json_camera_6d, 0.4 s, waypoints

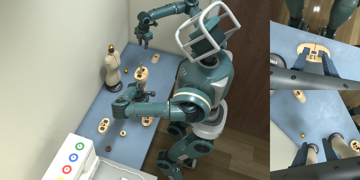R 51 -278 1865, 0 62 78, 71 55 -44, 38. L 77 127 1800, 39 66 64, -29 75 -59, 38. Base. Camera 1567, 0 -63 -78
{"right": {"position": [0.051, -0.278, 1.865], "rotation": [0.705, -0.557, 0.439, 0.709, 0.550, -0.441], "gripper": 0.038}, "left": {"position": [0.077, 0.127, 1.800], "rotation": [0.872, -0.045, -0.487, -0.294, 0.748, -0.595], "gripper": 0.038}, "base": [0.000, 0.000, 0.000]}

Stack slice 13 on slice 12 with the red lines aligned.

{"right": {"position": [0.051, -0.278, 1.865], "rotation": [0.705, -0.557, 0.439, 0.710, 0.550, -0.441], "gripper": 0.038}, "left": {"position": [0.078, 0.170, 1.850], "rotation": [0.872, -0.049, -0.486, -0.294, 0.743, -0.601], "gripper": 0.038}, "base": [0.000, 0.000, 0.000]}
